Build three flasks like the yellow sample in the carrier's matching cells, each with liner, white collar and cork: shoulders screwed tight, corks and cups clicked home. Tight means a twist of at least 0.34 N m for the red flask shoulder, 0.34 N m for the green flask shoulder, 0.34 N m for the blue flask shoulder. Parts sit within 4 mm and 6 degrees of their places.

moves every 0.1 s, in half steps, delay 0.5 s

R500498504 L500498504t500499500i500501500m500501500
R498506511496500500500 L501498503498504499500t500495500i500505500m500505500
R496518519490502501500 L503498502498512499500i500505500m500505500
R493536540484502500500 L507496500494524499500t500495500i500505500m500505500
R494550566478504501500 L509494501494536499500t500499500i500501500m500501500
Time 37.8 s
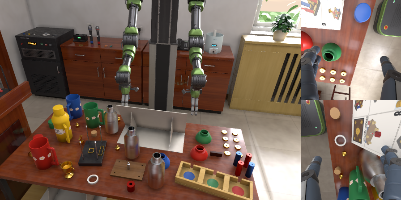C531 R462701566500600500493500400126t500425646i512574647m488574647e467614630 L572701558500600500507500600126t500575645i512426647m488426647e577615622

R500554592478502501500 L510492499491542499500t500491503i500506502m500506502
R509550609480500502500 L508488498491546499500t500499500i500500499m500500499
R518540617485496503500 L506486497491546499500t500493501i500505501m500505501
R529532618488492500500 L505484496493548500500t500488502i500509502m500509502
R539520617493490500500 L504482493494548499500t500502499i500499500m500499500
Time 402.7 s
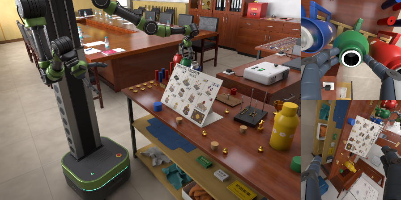C527 R433603518570560539523430567126t500425646i512574647m488574647e352610559 L571636701500600500443500582050t500534645i512467647m488467647e498567665

L498498501498576501500t500466487i500525492m500525492
L498498499500606500500i500525492m500525492
L496498499500618500500i500527491m500526491
L496498499502622499500
L496498499502622499500
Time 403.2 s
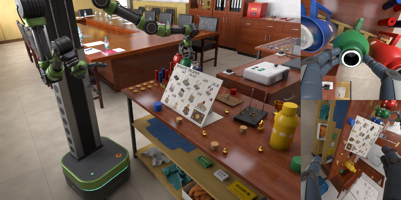C527 R433603518570560539523430567126t500425646i512574647m488574647e352610559 L571636701500600500442500582045t500532645i512471647m488470647e498567665

L498498501501622498500
L498498501501616498500
L498498501501584498500
L496496501501548498500
L496496501
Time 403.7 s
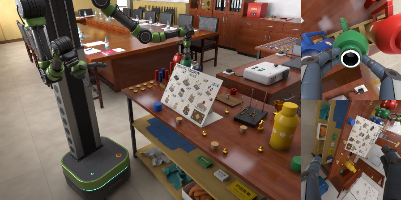C527 R433603518570560539523430567126t500425646i512574647m488574647e352610559 L571637701499600499512501599043t500530644i512471646m488471646e487581662

hold
L496496501500506500500
Lm500523493
hold
hold
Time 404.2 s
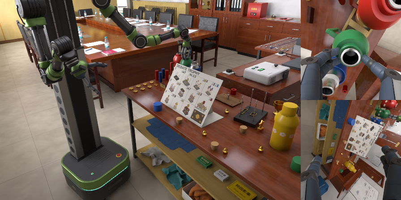C527 R433603518570560539523430567126t500425646i512574647m488574647e352610559 L571637701500600500566500576042t500530644i512470646m488472646e477590662

hold
L496498501500516500500
L496498501500528500500
L496498501500526500500
Li500529490m500521493
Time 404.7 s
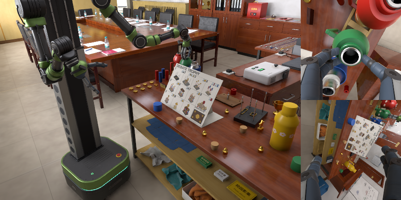C527 R433603518570560539523430567126t500425646i512574647m488574647e352610559 L571636701500600500567500574042t500530644i512470647m488473646e477590663

hold
hold
hold
Lt500484495i500516496m500510497
L496496501500500500500t500501500i500501500m500501500
L496494501500498500500t500501500i500499500m500499500
